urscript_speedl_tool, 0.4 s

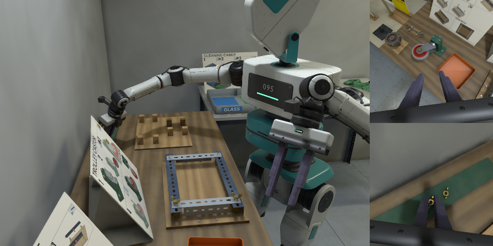R -391 701 1401, -39 88 26, 55 -1 84, 14. L 213 458 611, -32 87 -39, -77 0 64, 43. Base. Camera 728, -1 41 91, 100 2 0

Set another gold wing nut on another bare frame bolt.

speedl(in_tool([-0.012, 0.000, -0.089, 0.13, 0.00, -0.25]), a=5) # right
rq_move(254) # right
speedl(in_tool([0.000, 0.000, 0.000, 0.00, 0.00, 0.00]), a=5) # left
rq_move(170) # left
set_base([0.000, 0.000, 0.000])
